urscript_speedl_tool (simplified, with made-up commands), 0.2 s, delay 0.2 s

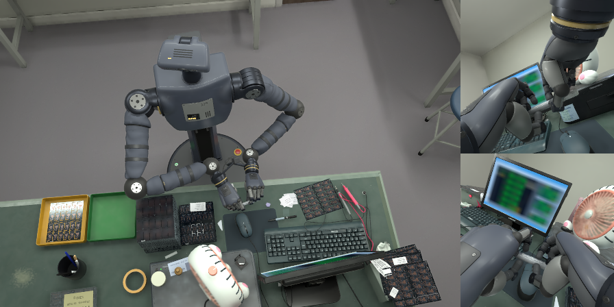R 3 1643 553, 43 87 -23, 29 -37 -88, 2, tips 18 34 106, 19 57 108, 6 45 63, -10 43 56, -22 42 51. L 33 1640 559, -6 53 -85, -19 83 53, 7, tips 17 -31 107, 18 -63 108, 6 -43 74, -10 -41 66, -21 -39 59. Base. Camera 2531, -3 90 44, 100 3 0

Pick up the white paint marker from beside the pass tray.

right: speedl(in_tool([0.000, 0.000, 0.000, 0.00, 0.00, 0.00]), a=5)
right: rq_move(255)
right: set_thumb([0.000, 0.000, 0.000])
right: set_index([0.000, 0.000, 0.000])
right: set_middle([0.000, 0.000, 0.000])
right: set_ring([0.000, 0.000, 0.000])
right: set_little([0.000, 0.000, 0.000])
left: speedl(in_tool([0.000, 0.000, 0.000, 0.00, 0.00, 0.00]), a=5)
left: rq_move(251)
left: set_thumb([0.002, 0.002, 0.001])
left: set_index([0.000, 0.012, 0.001])
left: set_middle([0.000, 0.000, 0.000])
left: set_ring([0.000, 0.000, 0.000])
left: set_little([0.000, 0.000, 0.000])
set_base([0.000, 0.000, 0.00])
